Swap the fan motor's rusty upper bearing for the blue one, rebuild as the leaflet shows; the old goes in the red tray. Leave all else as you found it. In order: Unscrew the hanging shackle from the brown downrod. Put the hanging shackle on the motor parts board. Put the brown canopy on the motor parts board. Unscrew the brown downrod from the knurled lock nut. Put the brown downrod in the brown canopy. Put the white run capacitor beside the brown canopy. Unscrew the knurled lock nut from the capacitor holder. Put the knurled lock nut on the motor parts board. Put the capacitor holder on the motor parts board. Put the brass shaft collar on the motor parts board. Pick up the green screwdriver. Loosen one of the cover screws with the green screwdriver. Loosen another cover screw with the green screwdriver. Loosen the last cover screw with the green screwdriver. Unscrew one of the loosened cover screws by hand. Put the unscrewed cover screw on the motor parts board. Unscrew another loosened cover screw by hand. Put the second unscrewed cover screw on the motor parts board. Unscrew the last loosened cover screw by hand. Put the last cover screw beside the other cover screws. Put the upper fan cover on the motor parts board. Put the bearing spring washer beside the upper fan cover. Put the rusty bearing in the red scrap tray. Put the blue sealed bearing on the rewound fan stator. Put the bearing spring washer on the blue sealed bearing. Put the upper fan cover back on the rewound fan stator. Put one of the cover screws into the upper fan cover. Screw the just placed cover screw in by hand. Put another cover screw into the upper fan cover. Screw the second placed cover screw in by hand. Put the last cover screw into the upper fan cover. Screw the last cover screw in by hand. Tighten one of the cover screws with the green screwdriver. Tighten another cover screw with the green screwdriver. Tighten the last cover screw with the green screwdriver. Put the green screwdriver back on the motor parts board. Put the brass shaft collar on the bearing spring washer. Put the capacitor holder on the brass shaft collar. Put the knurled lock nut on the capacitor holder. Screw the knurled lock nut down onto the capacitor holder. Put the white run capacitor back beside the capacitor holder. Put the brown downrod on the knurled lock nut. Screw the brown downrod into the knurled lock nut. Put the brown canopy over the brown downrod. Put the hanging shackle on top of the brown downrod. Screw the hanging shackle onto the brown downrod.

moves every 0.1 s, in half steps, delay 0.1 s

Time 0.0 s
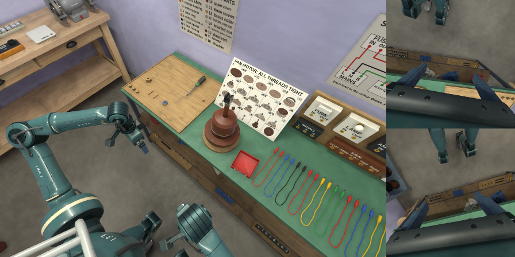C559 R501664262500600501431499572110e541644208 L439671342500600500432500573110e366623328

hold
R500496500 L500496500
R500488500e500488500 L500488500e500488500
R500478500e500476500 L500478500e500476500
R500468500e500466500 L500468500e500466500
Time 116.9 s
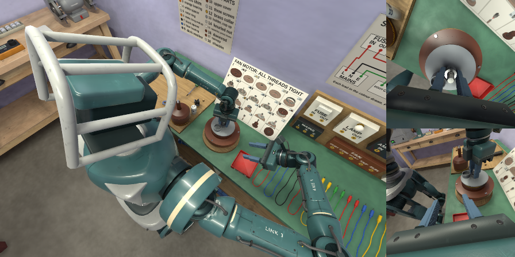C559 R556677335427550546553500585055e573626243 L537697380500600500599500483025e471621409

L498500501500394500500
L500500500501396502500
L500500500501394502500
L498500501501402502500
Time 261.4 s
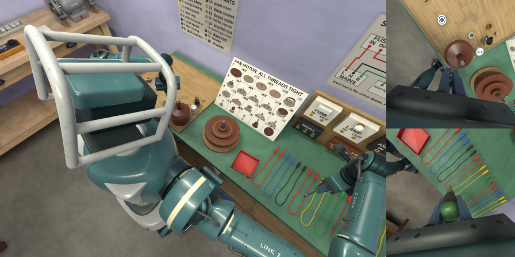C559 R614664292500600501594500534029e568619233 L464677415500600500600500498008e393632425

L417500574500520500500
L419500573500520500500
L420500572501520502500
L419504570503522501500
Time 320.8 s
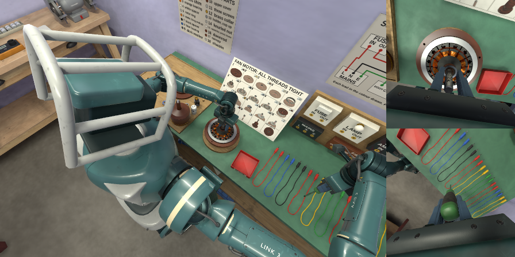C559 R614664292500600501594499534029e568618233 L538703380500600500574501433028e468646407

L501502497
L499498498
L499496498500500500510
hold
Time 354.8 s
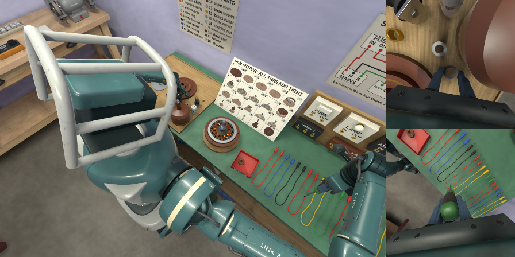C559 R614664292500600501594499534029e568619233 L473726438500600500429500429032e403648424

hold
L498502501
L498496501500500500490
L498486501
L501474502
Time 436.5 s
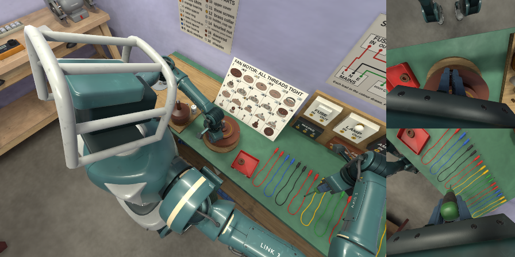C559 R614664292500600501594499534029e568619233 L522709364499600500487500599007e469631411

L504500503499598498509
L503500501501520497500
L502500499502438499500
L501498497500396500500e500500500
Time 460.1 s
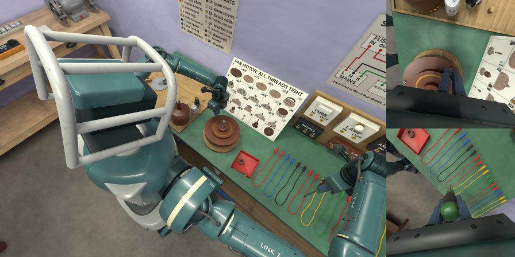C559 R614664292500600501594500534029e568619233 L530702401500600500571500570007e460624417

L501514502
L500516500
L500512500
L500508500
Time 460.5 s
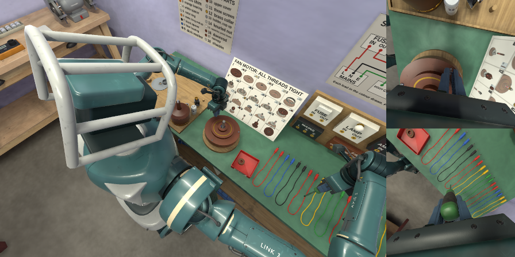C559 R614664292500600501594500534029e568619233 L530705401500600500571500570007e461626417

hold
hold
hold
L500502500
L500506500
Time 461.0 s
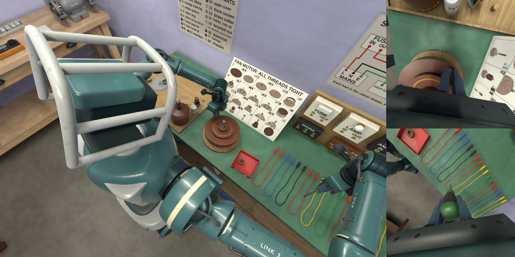C559 R614664292500600501594499534029e568619233 L530705401500600500571500570007e461626417

L501512502
L501514502
L500512500
L500508500
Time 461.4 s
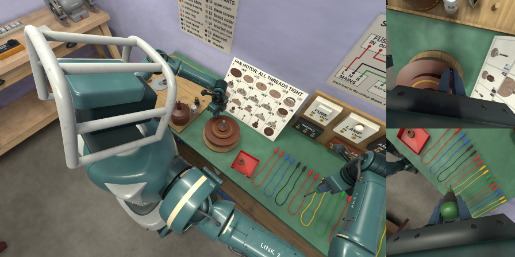C559 R614664292500600501594500534029e568619233 L530708401500600500571500570007e461628417

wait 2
L500504500
L500500500
L500498500
L500494500
hold
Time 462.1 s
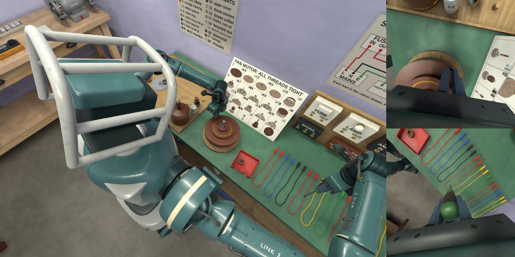C559 R614664292500600501594500534029e568619233 L530707401500600500571500570007e461628417

L497498499
hold
hold
hold
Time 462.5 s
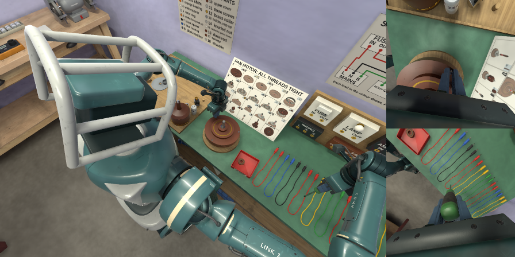C559 R614664292500600501594499534029e568619233 L530707401500600500571500570007e461627417

L500502500
L500506500
L500508500
L500506500
L500506500
hold
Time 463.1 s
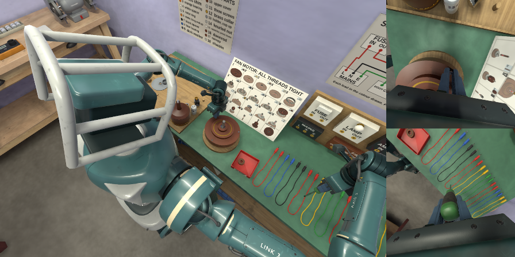C559 R614664292500600501594499534029e568619233 L530708401500600500571500570007e461628417

hold
L500502500
L500500500
L500498500
L500494500
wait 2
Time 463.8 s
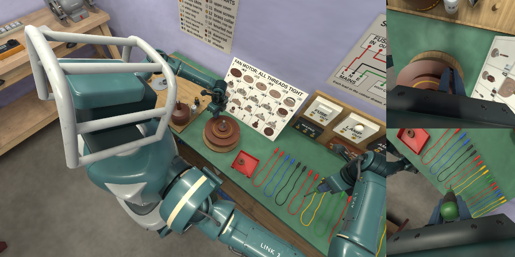C559 R614664292500600501594500534029e568619233 L530707401500600500571500570007e461627417

L503500501
hold
L503500501
L503500501
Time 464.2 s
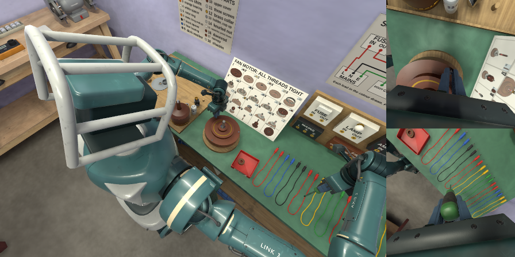C559 R614664292500600501594499534029e568619233 L531707401500600500571500570007e461627417

L503502501
L501504502
L500506500
L500506500
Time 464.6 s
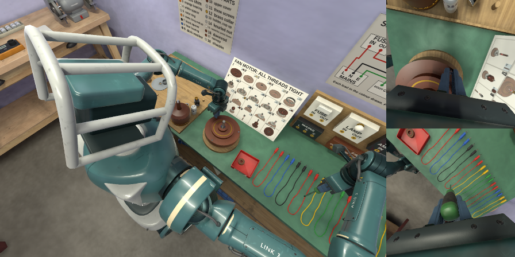C559 R614664292500600501594499534029e568619233 L531708401500600500571500570007e461628417

L500506500
hold
L500506500
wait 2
L500504500
L500500500
L500498500
L500496500
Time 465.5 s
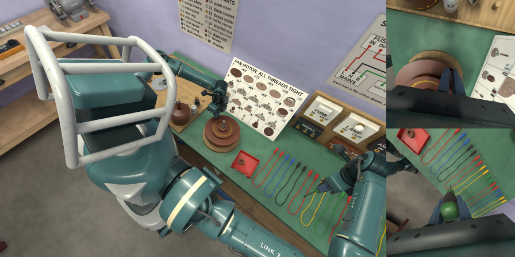C559 R614664292500600501594500534029e568619233 L531708401500600500571500570007e461628417

L498494501
hold
L496500500
L495500498
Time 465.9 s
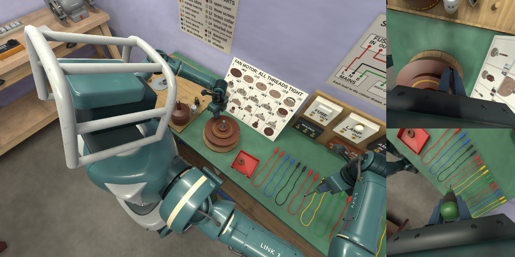C559 R614664292500600501594500534029e568619233 L530707401500600500571500570007e461627417

L495500498
hold
L498502501
L498504501
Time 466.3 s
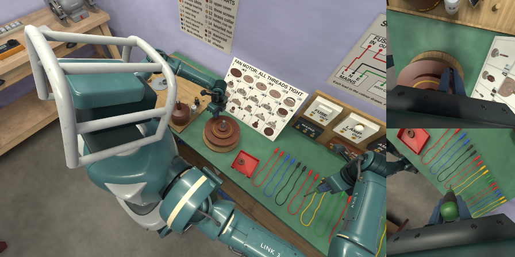C559 R614664292500600501594499534029e568619233 L530707401501600500571500570007e461627417

L498506501
L500508500
L500508500
hold
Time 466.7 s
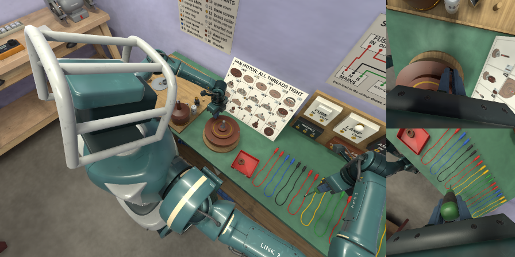C559 R614664292500600501594500534029e568619233 L530708401500600500571500570008e461628417

hold
L500500500500548500500
L500500500500594500500
L501500502500612500500
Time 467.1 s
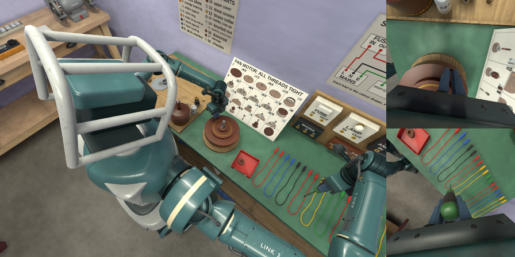C559 R614664292500600501594500534029e568619233 L530708401500600500590500543007e461629417

L501500502500612500500
L500500500502612499500
L500500500502612499500
L500500500500612500500
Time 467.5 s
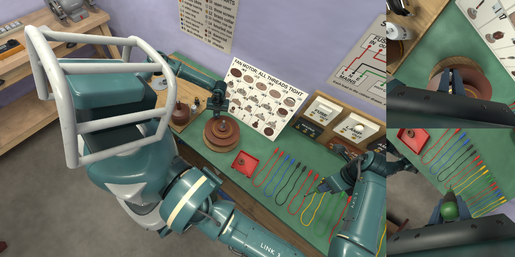C559 R614664292500600501594500534029e568619233 L530708401500600500588500453007e461629417

L500500500500612500500
L500500500500614500500
L500500500500612500500
L500500500500614500500
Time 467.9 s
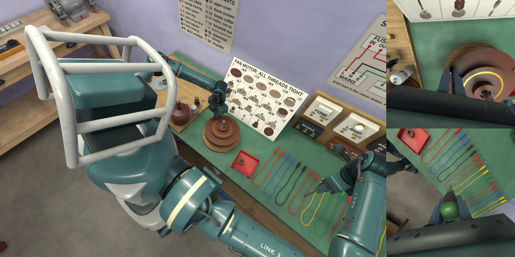C559 R614664292500600501594500534029e568619233 L530708401500600500534500406007e461630417

L500500500500612500500
L500500500500612500500
L500500500500614500500e502494499
L500500500500612500500
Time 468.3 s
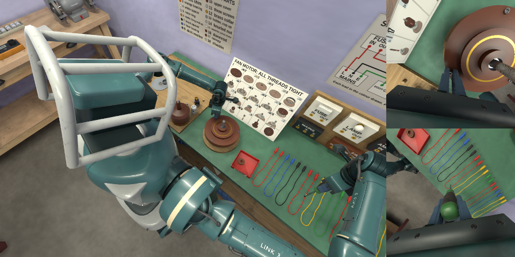C559 R614664292500600501594499534029e568619233 L530708401500600500444500417007e461630417

L500500500500612500500
L500500500500612500500
L498500501500614500500
L498500501500612500500
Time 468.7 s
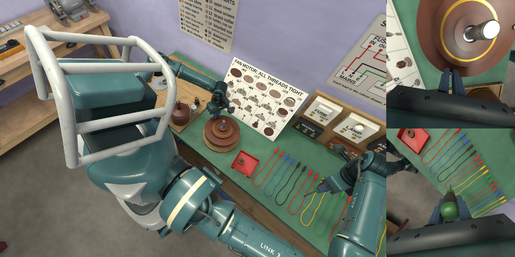C559 R614664292500600501594499534029e568619233 L530708401500600500401500486007e461630417

L498500501500612500500
L498500501500612500500
L498500501500612500500
L498500501500614500500
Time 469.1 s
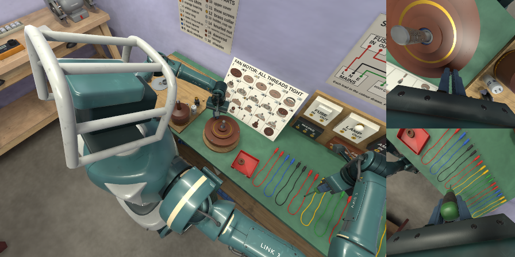C559 R614664292500600501594500534029e568619233 L530709401500600500416500555007e460631417

L498500501500614500500
L498500501500612500500
L500500500500596500509
L500500500500522500500e500494500
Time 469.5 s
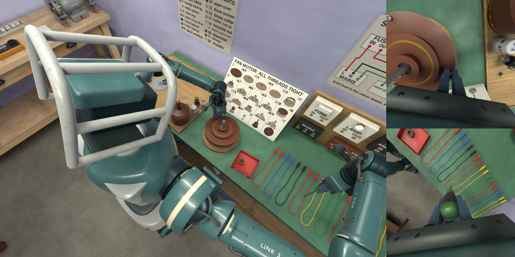C559 R614664292500600501594500534029e568619233 L530709401500600500481500598013e460631417

L500500500500438500500
L502500499500394500500
L502500499500388500500
L502500499500388500500
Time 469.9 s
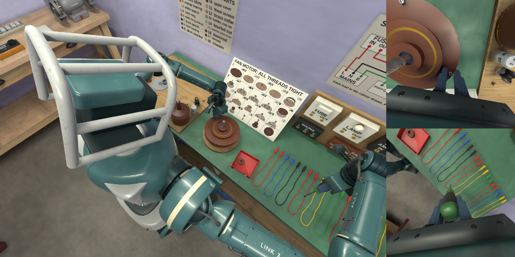C559 R614664292500600501594500534029e568619233 L530709401500600500428500569016e460630417

L502500499500386500500
L502500499500388500500e504496498
L500500500500390500500
L500498500500388500500
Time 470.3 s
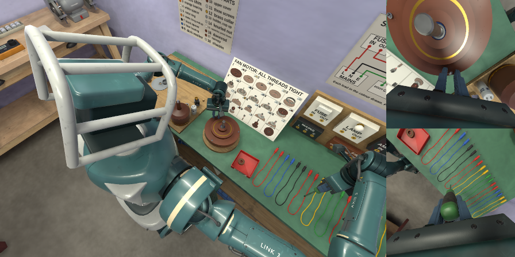C559 R614664292500600501594499534029e568619233 L530709401500600500400500493016e461630417

L501500502500386500500
L501500502500386500500
L500500500500388500500
L501500502500388500500e500494500
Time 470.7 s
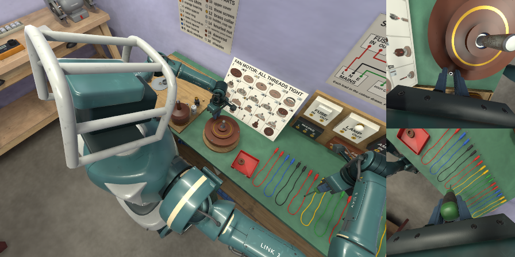C559 R614664292500600501594500534029e568619233 L530708401500600500439500421016e461631417

L501500502500388500500
L501500502502388499500
L498500501502390499500
L498500501500388500500
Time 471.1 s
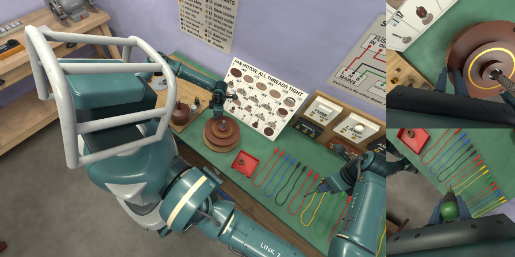C559 R614664292500600501594500534029e568619233 L530709401500600500517500401016e461630417

L498500501500386500500
L498500501500386500500
L498500501500386500500
L500500500500388500500e502494499
